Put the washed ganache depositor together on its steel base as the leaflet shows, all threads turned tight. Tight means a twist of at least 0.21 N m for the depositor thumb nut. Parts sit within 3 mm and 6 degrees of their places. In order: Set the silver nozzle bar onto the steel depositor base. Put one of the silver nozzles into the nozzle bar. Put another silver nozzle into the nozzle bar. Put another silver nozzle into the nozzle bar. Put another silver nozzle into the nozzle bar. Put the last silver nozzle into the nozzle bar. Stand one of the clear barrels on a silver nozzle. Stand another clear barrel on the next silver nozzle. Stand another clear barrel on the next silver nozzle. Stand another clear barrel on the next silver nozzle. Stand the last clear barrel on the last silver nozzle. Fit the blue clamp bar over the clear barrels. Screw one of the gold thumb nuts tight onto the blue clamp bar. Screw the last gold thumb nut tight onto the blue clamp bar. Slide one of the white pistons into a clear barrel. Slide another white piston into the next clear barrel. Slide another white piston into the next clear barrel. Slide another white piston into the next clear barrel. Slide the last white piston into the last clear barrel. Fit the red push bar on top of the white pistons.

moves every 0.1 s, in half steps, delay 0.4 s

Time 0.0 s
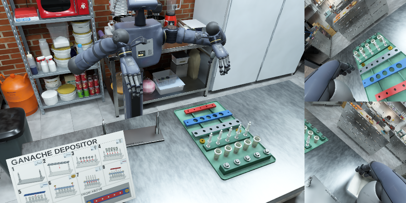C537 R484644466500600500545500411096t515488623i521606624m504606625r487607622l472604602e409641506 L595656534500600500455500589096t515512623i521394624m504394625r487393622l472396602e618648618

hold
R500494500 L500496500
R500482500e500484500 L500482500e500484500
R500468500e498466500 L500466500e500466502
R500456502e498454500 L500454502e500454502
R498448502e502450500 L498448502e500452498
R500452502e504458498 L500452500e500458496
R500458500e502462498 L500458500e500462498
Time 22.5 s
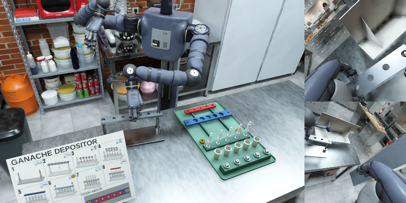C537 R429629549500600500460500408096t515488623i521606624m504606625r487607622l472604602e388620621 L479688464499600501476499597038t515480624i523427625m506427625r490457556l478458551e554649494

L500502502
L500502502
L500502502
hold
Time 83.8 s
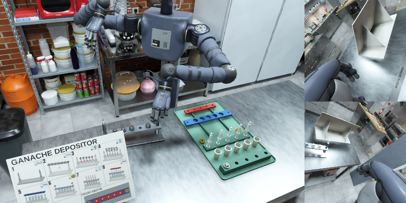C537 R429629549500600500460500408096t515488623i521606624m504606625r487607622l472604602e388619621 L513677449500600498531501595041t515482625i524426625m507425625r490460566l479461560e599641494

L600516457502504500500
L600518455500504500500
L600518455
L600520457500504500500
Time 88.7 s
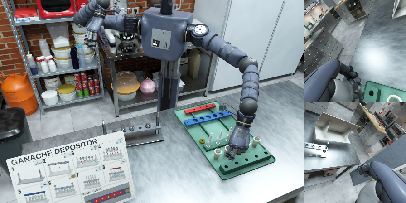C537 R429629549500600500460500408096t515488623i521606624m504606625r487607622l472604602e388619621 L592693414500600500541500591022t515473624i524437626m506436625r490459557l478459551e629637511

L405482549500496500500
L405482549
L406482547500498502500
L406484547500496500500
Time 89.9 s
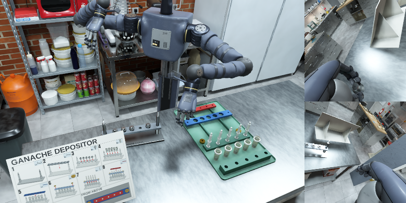C537 R429629549500600500460500408096t515488623i521606624m504606625r487607622l472604602e388620621 L535673443500600500533500594022t516473624i524437626m507435625r490457556l478458551e616636501

L405500549
L408508548500498500500
L420534540500496500500
L436562533
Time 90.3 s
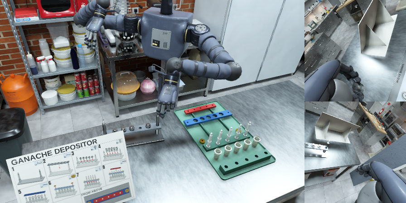C537 R429629549500600500460500408096t515488623i521606624m504606625r487607622l472604602e388619621 L514671454500600500530500595022t516473624i524437626m506435625r490457556l478458551e600638493

L463584520e472534507
L488594507
L500582502
L502564502t501487497i498508497
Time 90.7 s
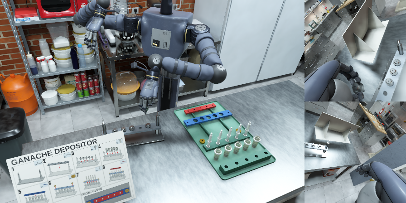C537 R429629549500600500460500408096t515488623i521606624m504606625r487607622l472604602e388619621 L494674464500600500528500596022t516473624i524437626m507435625r490457556l478458551e581641490

L502534500
hold
hold
hold
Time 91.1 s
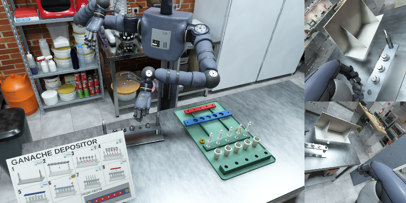C537 R429629549500600500460500408096t515488623i521606624m504606625r487607622l472604602e388620621 L489693467500600500527500596022t516473624i524437626m507435625r490457556l478458551e577649492

hold
hold
L498502500
L498506500502500500500
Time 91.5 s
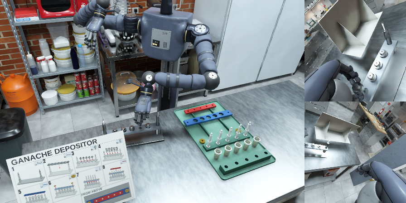C537 R429629549500600500460500408096t515488623i521606624m504606625r487607622l472604602e388620621 L489697467500600500527500596022t515473624i524437625m506436625r490457556l478458551e578652493

L498510500
L500512500
L502512500
L502512500
L500526500
L500538502
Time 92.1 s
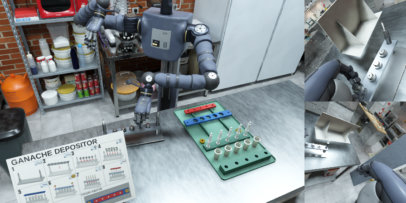C537 R429629549500600500460500408096t515488623i521606624m504606625r487607622l472604602e388620621 L489698467500600501528499596022t515473624i524437625m506436625r490457556l478458551e578652493

L500530500t501486496m500505499
L500518500
hold
hold
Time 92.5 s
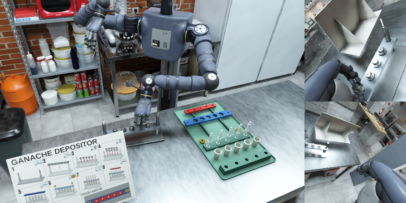C537 R429629549500600500460500408096t515488623i521606624m504606625r487607622l472604602e388620621 L489702467500600501527499596022t515473624i524437625m506436625r490457556l478458551e578654494

hold
Lt501493499i499504499m500503499
L500498500t500501500i500501500m500501500
L500496500t500501500i500499500m500498500
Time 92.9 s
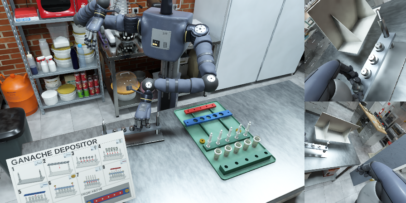C537 R429629549500600500460500408096t515488623i521606624m504606625r487607622l472604602e388620621 L489707467500600501527499596022t515473624i524437625m507435625r490457556l478458551e577656495

Lt500502500i500497500m500497500
L500496500t500503500i500496500m500496500
L502490500t500507500i500491500m500492500r500501502l500501501e500490496
L502466500t500505500r500504504l501503503e502478490
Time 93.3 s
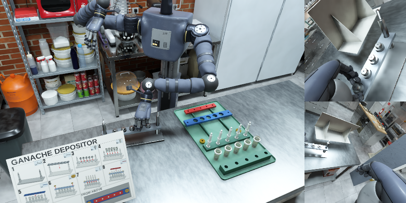C537 R429629549500600500460500408096t515488623i521606624m504606625r487607622l472604602e388620621 L489707467500600501527499596024t515475624i524436625m507435626r490457556l478458551e577656495

L502438500r500501505l501502505
L502412500t500501500i500498500r500501503
L510398498500498500500t500501500i500498500m500499500r499499504l500500502
L536406498500496500500t500501500l500500502
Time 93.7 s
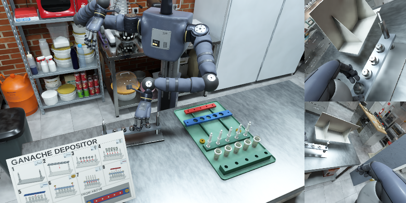C537 R429629549500600500460500408096t515488623i521606624m504606625r487607622l472604602e388619621 L489705467500600501527499596036t515479624i524429625m507428626r490457557l478459551e578655494

L564426495500492500500t500502500i500498500m500498500r500500503e552462495
L591456490500488498500r500500502l500500502e576472504
L607482489502488498500t500502500i500499500e589484514
L613498491502488500500i500499500r500501501l500500502e599492525
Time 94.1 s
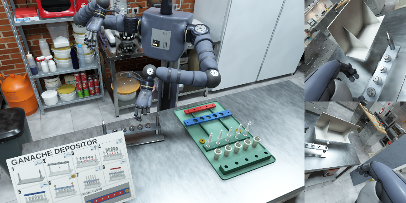C537 R429629549500600500460500408096t515488623i521606624m504606625r487607622l472604602e388620621 L491685467499600500527500596041t515481624i524425625m507425626r490459562l479461556e578648492

L611502489500486500500i500499500m500499500r500501501e599490531
L611504489500486498500t500501500l501500501e594484537
L609506491500486498500r500500501
L611508491500486498500
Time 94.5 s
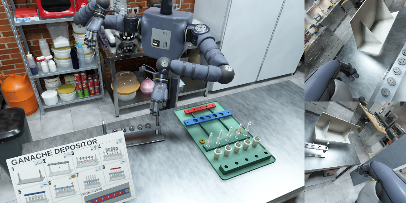C537 R429629549500600500460500408096t515488623i521606624m504606625r487607622l472604602e388619621 L512677465500600501518499598045t515483624i524424625m507423626r490459565l478461558e594642492

L611510489500488500500
L611512489500488500500
L611512489500486500500
L609512491500486500500
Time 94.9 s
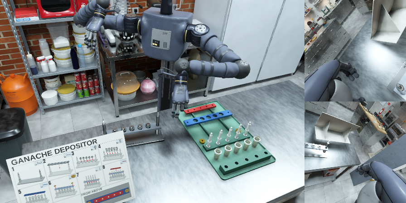C537 R429629549500600500460500408096t515488623i521606624m504606625r487607622l472604602e388620621 L536678463500600500508500600046t515484624i524423625m507422626r490460566l479461560e615639501

L609512491500486500500
L609512489500486500500
L611512489500486498500
L611512489500486498500
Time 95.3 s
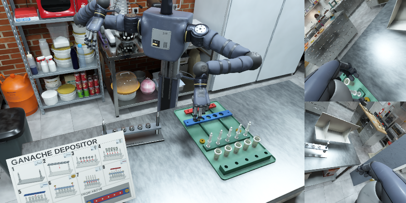C537 R429629549500600500460500408096t515488623i521606624m504606625r487607622l472604602e388620621 L561681460500600500497500600046t515484624i524423625m507422626r490459566l479461560e634634514

L611512489500486500500
L609512491500488500500
L609512491500488500500
L611512489500486500500e514476541
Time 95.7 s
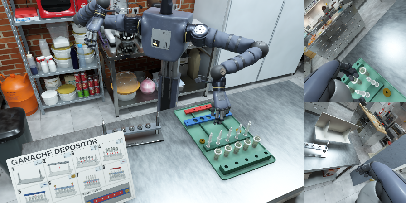C537 R429629549500600500460500408096t515488623i521606624m504606625r487607622l472604602e388620621 L585684458500600500487500599046t515484624i524423625m507422626r490459566l479461560e645625529

L611512489500486500500e510484535
L609512489498486500500
L607516491500486500500
L597528491500488500500
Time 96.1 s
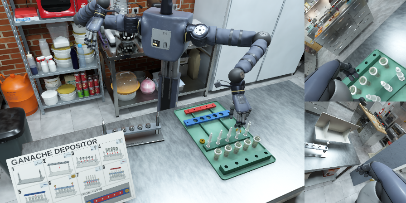C537 R429629549500600500460500408096t515488623i521606624m504606625r487607622l472604602e388620621 L609686456500600500477500597046t515484624i524423625m507422626r490459566l479461560e651616541

L580544492498490498500
L546556496
L514558499500498500500
L500536500
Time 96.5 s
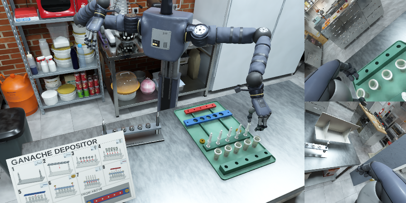C537 R429629549500600500460500408096t515488623i521606624m504606625r487607622l472604602e388620621 L633690454499600500467499594046t515484624i524423625m507422626r490459566l479461560e652612547

hold
hold
hold
L500520500
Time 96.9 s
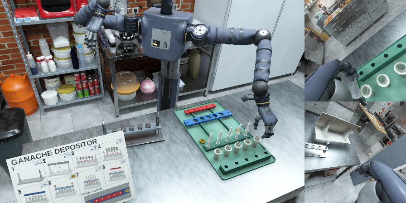C537 R429629549500600500460500408096t515488623i521606624m504606625r487607622l472604602e388620621 L642702453500600500464500593046t515484624i524423625m507422626r490459566l479461560e652614545

L500540498
L500544498
L500538500t500499500m500501500
L500528502t500494500i500502500m500503499r500500499l500500499
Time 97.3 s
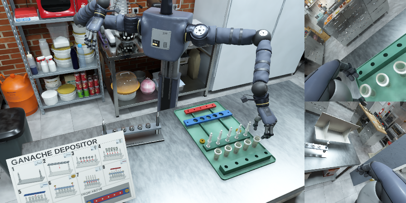C537 R429629549500600500460500408096t515488623i521606624m504606625r487607622l472604602e388620621 L642702453500600500464500593046t515484624i524423625m507422626r490459566l479461560e652614544

L500518502t500499500i499500500m500501500r500501500l500500501
L498510502i500501500m500501500l500500501
Lt500501500r500500501
hold
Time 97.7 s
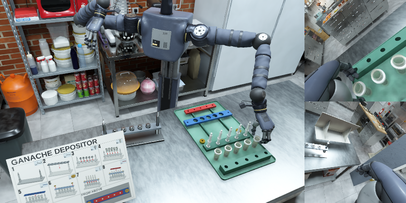C537 R429629549500600500460500408096t515488623i521606624m504606625r487607622l472604602e388620621 L642711453500600500464500593046t515483624i524423625m507423626r490459566l479461560e651618541

Lt500496500i500504500m500504500l500500499
Lt500495500i500505500m500505500
Lt500495500i500505500m500505500
Lt500496500i500505500m500505500
Lt500496500i500505500m500505500
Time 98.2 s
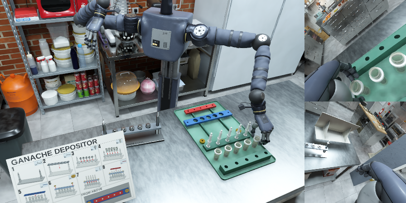C537 R429629549500600500460500408096t515488623i521606624m504606625r487607622l472604602e388620621 L642713453500600500464500593043t515482624i524424625m507424625r490460566l479461560e650619540

Lt500501500i500505500m500503500
Lt500498500i500501500
Lt501492498i500502499m500503498r500500498
Lt501485497i499503499m499505498r500500497l501500497
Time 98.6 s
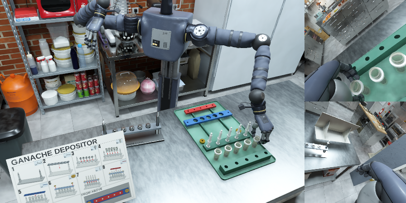C537 R429629549500600500460500408096t515488623i521606624m504606625r487607622l472604602e388620621 L642713453500600500464500593032t515477625i524430625m507430626r490460567l478461559e650619540

Lt501484496i499506498m499507497r500500497
Lr500500497
Li499507499m500508498r500500497l501499498
Lt501488497i499506499m500507498r500500497l501499498
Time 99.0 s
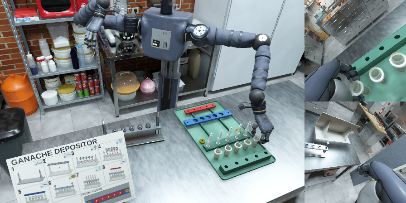C537 R429629549500600500460500408096t515488623i521606624m504606625r487607622l472604602e388620621 L642713453500600500464500593030t515477625i524432625m507432626r490460566l478461559e650619540

Lt500491498i499505499m500506498r500500497l500500498
Lr500500497l500500498
L500494500l500500498
L500470500i500504499r500499498l500499498
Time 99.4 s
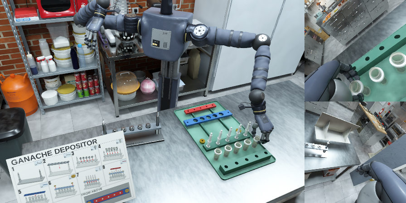C537 R429629549500600500460500408096t515488623i521606624m504606625r487607622l472604602e388620621 L642713453500600500464500593028t515475624i524432625m506432625r490460562l479461556e650619540

L500440500
L500414500
L498400502r500499499l500499499
L486396501500502500500t501489498e508482534
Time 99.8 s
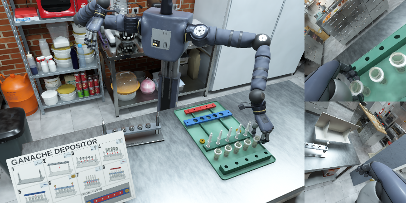C537 R429629549500600500460500408096t515488623i521606624m504606625r487607622l472604602e388620621 L642713453500600500464500593028t515476624i523433625m506432625r490460559l479460553e650618540

L470400501500504500500t501487497i499505499m500507498
L442422501500508500500t501486497i499506499r499499499
L418448502502512500500t501485497m500508498
L400468501502514500500r500499499
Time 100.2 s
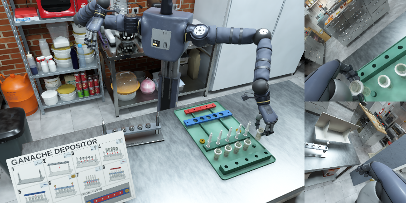C537 R429629549500600500460500408096t515488623i521606624m504606625r487607622l472604602e388620621 L642696453500600500464500593028t515476624i524433625m506432625r490459557l478459552e652612546

L394482503500516500500t501486497i499507498r500499499
L392488503500516500500t501488497i499506498m500507497
L392488503500516500500t501487497m500508497
L392488503500516502500t501488497m500507497
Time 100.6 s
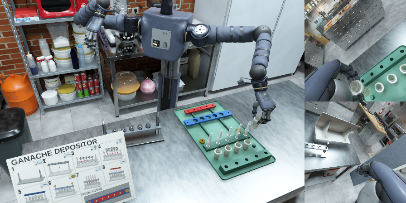C537 R429629549500600500460500408096t515488623i521606624m504606625r487607622l472604602e388620621 L630678453500600500469500595028t515475624i524433625m506432626r490458556l478458551e653611549

L392488503500514502500t501486497
L392490505502514500500t501488497m500506498
L392490503500516500500t500490498i500504500m500505499
L394488503500516500500
